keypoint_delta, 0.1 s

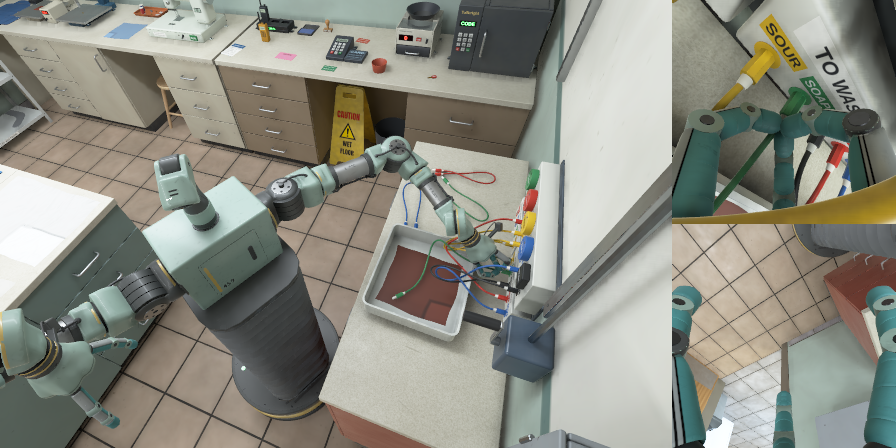R -510 691 170, 1 100 0, 99 -1 11, 142, tips 0 -82 147, 71 41 147, -71 41 147. L 440 1024 567, 65 69 -33, 59 -73 -36, 1, tips 0 6 129, 8 -6 134, -8 -5 134. Base. Camera 1132, -6 79 61, 100 8 0

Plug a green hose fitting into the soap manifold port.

R502500499500500500500501500 L503499498499501500505495496t500498498i485510489m517509488 B500500500
